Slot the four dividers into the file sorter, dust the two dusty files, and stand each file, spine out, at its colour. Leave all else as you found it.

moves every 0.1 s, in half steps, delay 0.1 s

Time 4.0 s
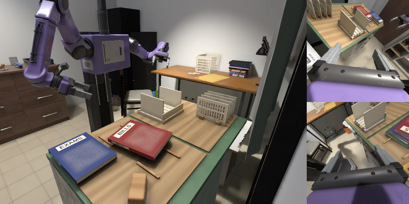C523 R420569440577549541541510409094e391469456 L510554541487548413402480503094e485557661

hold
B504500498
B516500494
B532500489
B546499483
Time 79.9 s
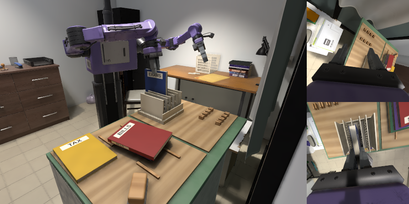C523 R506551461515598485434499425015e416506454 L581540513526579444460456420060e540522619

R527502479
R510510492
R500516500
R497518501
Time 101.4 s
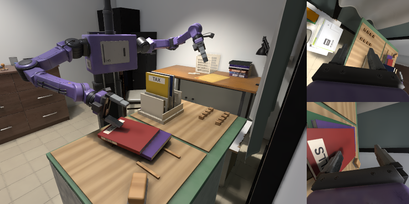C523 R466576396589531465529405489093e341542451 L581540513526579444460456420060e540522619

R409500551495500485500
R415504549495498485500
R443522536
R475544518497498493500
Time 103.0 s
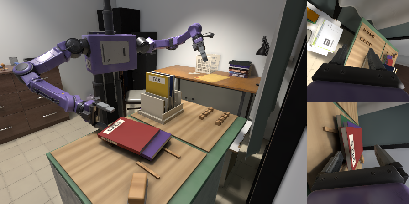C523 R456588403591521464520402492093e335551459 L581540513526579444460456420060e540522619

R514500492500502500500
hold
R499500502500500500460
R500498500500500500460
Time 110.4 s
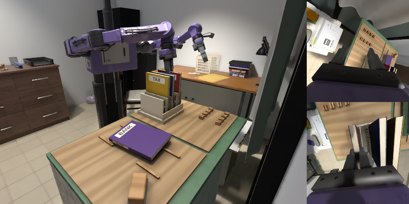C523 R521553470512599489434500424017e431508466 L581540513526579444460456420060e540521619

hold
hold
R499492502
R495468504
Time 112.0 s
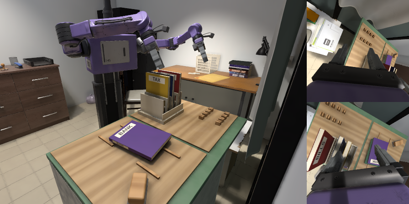C523 R505539434543583465491465407094e398504445 L581540513526579444460456420060e540522619

R450564393447450492500
R451570394444452492500e398566472
R453578395441454493500e402568481
R452584397440458495500e408570490
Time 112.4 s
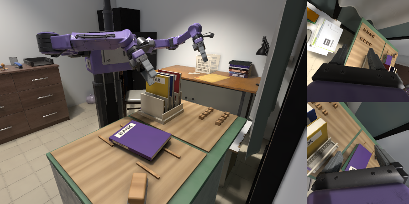C523 R496551415559567455514436424094e380515439 L581540513526579444459456420060e540521619

R452588397438460495500e419566496
R456592399438462495500e431572503 Le500500500
R457596404438466495500
R464592416442470496500
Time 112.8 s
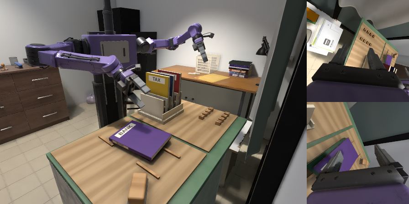C523 R489567397572547448526413458094e367527439 L581540513526579444459456420060e540522619

R470580433451476496500
R482552459469486498500
R491524483
hold
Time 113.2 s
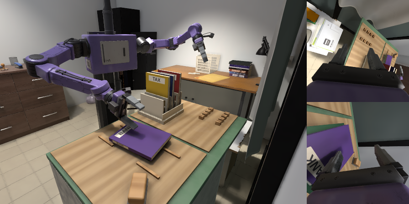C523 R484578389578534447529406481094e364537441 L581540513526579444460456420060e540522619

hold
hold
R502512497503504499500
R503526495503506499500
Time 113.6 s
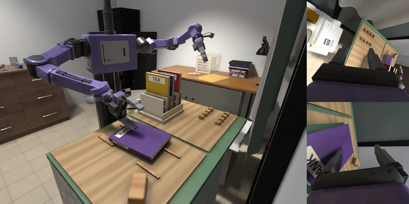C523 R485578389578534447528406481094e364537441 L581540513526579444460456420060e540522619

R505534496
R503530499500504500500
R500518500
R496508502
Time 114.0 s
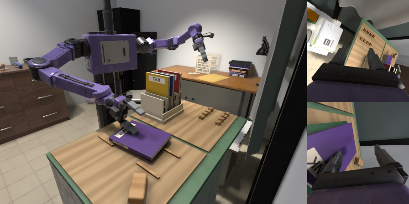C523 R485583388576534445528406480093e366541442 L581540513526579444460456420060e540522619

R482504510
R466504522
R454504531
R453504532
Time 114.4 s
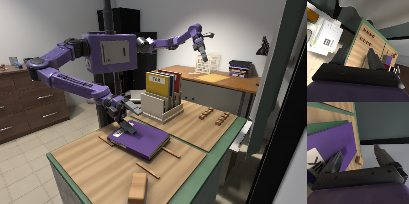C523 R481583391576534445527406480093e361541443 L581540513526579444459456420060e540522619

R468502523
R483500513
R491490507
R486478508500500500500
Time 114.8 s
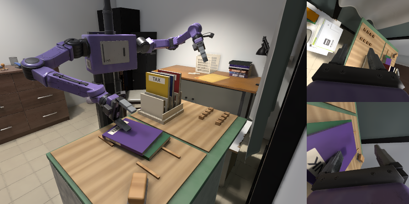C523 R476583394576534445528406480094e356540444 L581540513526579444460456420060e540522619

R462476524496500495500
R439486543493500489500
R421496555490500485500e412520543
R414498558489500484500
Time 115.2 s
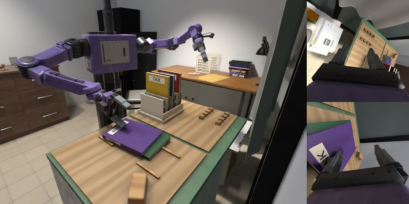C523 R468580400577529444523404482094e346540447 L581540513526579444460456420060e540522619

R414498558489500484500
R420500557489500484500
R446518540491498488500
R477540519
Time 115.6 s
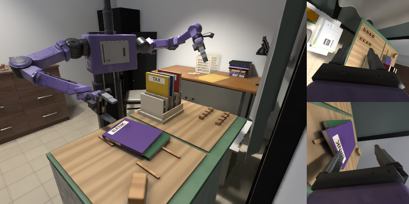C523 R453581410580518442514402489094e333540455 L581540513526579444459456420060e540522619

R499558502
R508562495
R505544496
hold
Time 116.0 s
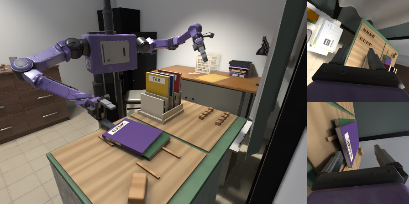C523 R454590409580517443513401490094e336545455 L581540513526579444460456420060e540522619

hold
hold
hold
R512500491500502500500
R523502481
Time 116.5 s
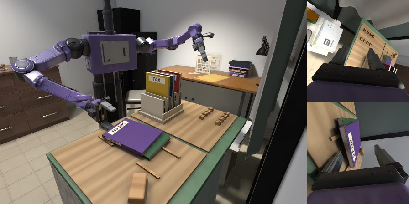C523 R454591409580517442513401490094e336545455 L581540513526579444460456420060e540522619

R534502474502502501500e529522490
R533502473501502503500
R523502481
hold
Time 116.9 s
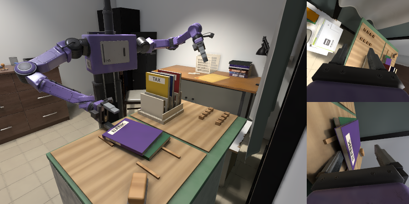C523 R460591405579518441514402489094e341548453 L581540513526579444460456420060e540522619

R503500499
R499500502500500500460
R500498500500500500460
R500498500500500500460
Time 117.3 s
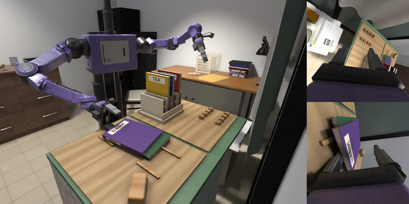C523 R460591405579518441514402489059e341549453 L581540513526579444460456420060e540522619

R500498500500500500460
R500500500500500500466
R500500500
hold
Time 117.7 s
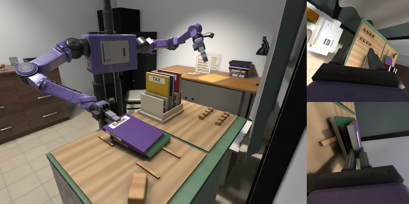C523 R460591404579517441514402489016e341549453 L581540513526579444460456420060e540522619

hold
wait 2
R499502502
hold
hold
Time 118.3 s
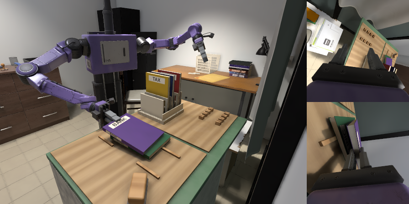C523 R460591405579517441513401490016e341549453 L581540513526579444460456420060e540522619

hold
R500466500
R501432503503502502500
R502406513518516497500
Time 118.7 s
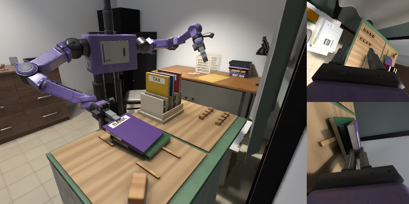C523 R460587405578519441515402488016e340546452 L581540513526579444460456420060e540522619

R503400530534534490500
R503412550551544489500
R500422563557546490500
R495430571561544492500
